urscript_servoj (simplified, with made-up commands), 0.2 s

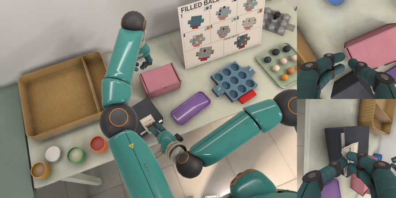R joints 113 1 -89 95 -135 76 -77, 383 263 98, 65 34 -68, 60 31 73, 0, tips 0 -6 146, 12 7 146, -12 7 147. L joints 101 48 -81 45 -81 91 -85, 633 290 143, 0 1 -100, -23 -97 -1, 5, tips 0 11 146, 12 -11 146, -12 -10 147. Torso joints 470. Base. Camera 166 276 885, 40 -1 -92, -11 -99 -4
right: servoj([1.9748, 0.0123, -1.5532, 1.6508, -2.3554, 1.3238, -1.3462])
right: rq_move(255)
right: set_thumb([0.000, -0.006, 0.146])
right: set_index([0.012, 0.007, 0.146])
right: set_middle([-0.012, 0.007, 0.147])
left: servoj([1.7651, 0.8365, -1.4171, 0.7778, -1.4090, 1.5952, -1.4867])
left: rq_move(246)
left: set_thumb([0.000, 0.011, 0.146])
left: set_index([0.012, -0.011, 0.146])
left: set_middle([-0.012, -0.010, 0.147])
set_torso([0.470])
set_base([0.000, 0.000, 0.0000])

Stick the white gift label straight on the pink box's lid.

right: servoj([2.0054, 0.0294, -1.5231, 1.6697, -2.3190, 1.3435, -1.3628])
right: set_thumb([0.000, -0.002, 0.144])
right: set_index([0.012, 0.005, 0.145])
right: set_middle([-0.012, 0.002, 0.145])
left: servoj([1.7651, 0.8358, -1.4172, 0.7769, -1.4090, 1.5953, -1.4869])
left: rq_move(245)
left: set_thumb([0.000, 0.012, 0.146])
left: set_index([0.012, -0.010, 0.147])
